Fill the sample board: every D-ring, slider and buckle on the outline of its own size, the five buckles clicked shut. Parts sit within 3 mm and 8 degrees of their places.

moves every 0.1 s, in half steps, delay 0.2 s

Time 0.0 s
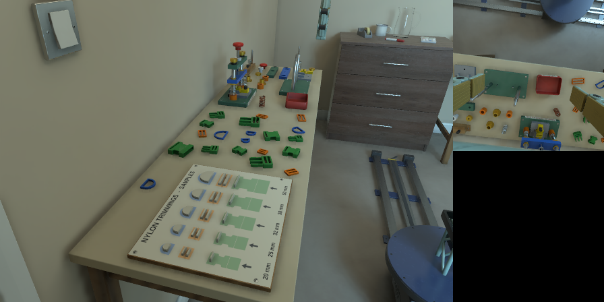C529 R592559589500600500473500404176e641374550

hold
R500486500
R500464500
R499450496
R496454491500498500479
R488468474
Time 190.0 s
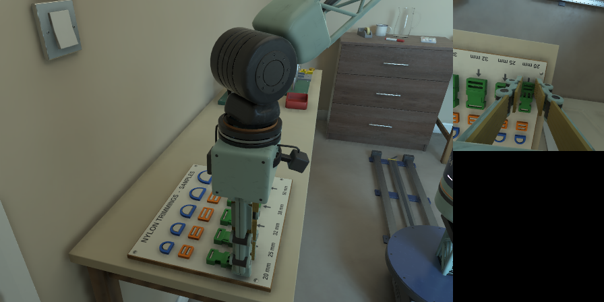C529 R510614357500600500474500403028e600477413

R486500503
R488502503
hold
hold
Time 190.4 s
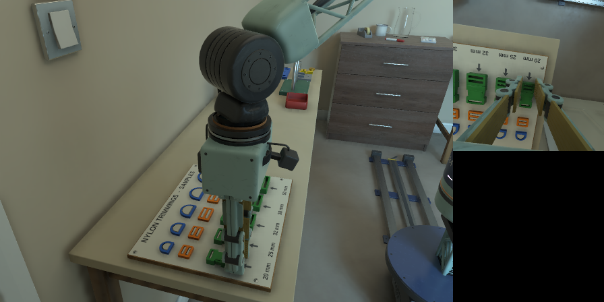C529 R507614358501600500474500404028e598480413

R496502499
R502502498
R503502497
R504500499
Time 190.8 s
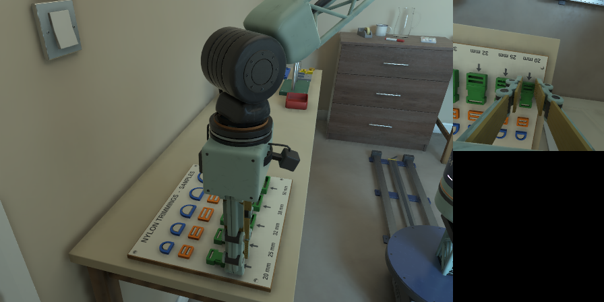C529 R507614358500600500474500403028e598480413

R504500499
hold
hold
R500500500500500500510
R498500500500500500507
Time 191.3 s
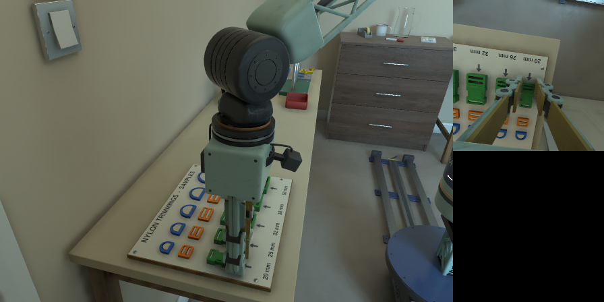C529 R508614358500600500474500403028e599479413

hold
hold
hold
hold
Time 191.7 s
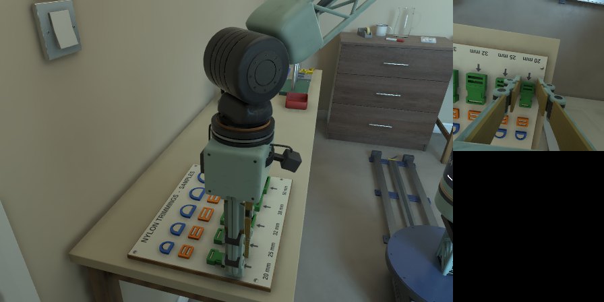C529 R507614358500600500474500403035e599479413

hold
R500484500
R500464502500500500521
R498442509
R493432516500500500540
R488428531500500498540
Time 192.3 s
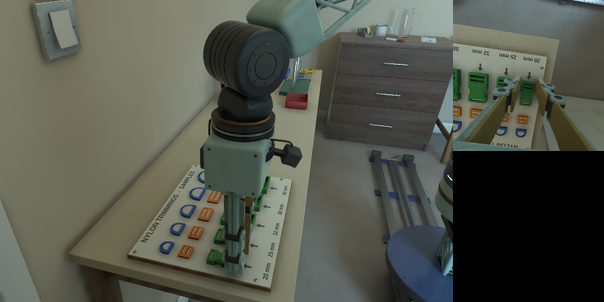C529 R507610358500600500474500403035e600477414

R485426542500500498540
R481434553500500498540
R479440556500500500540
R481448553502500500540
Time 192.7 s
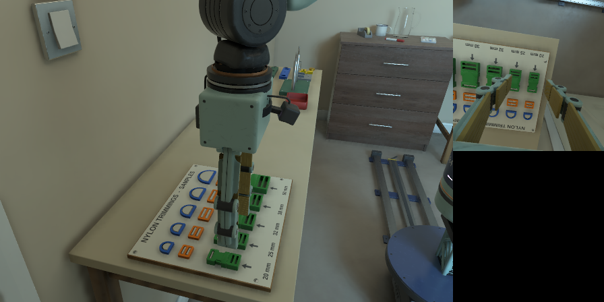C529 R505595364499600500474500403084e602470419

R483458545502500500540
R487472534502500498540
R492482522502500498535
R496494511
